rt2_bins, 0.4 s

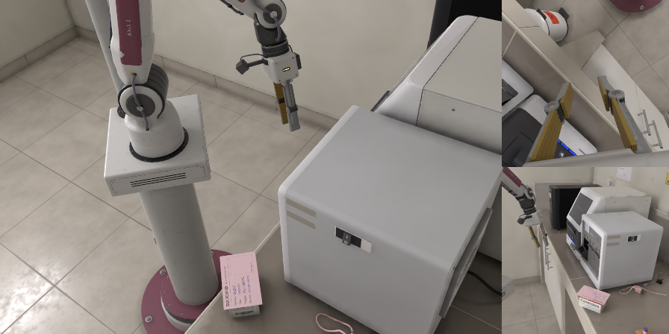R 373 -115 979, 9 -26 -96, -21 94 -27, 42. Camera 203 -1074 1777, 4 71 -70, 98 -15 -9

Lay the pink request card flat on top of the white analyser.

0 99 59 146 93 124 163 230
